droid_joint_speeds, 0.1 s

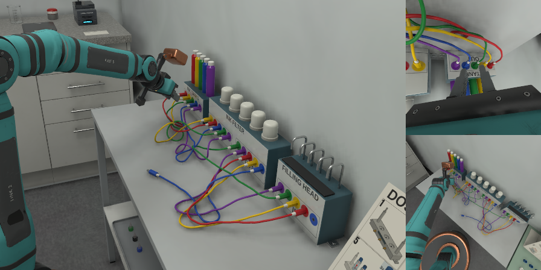R joints -42 -2 113 -7 21 9, 603 474 117, 57 45 -68, -62 78 0, 26. Camera 240 -906 710, 29 84 -46, 95 -32 2

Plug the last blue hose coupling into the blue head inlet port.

[0.32, -0.16, 0.17, 1.71, 0.21, -2.11, 0.76]
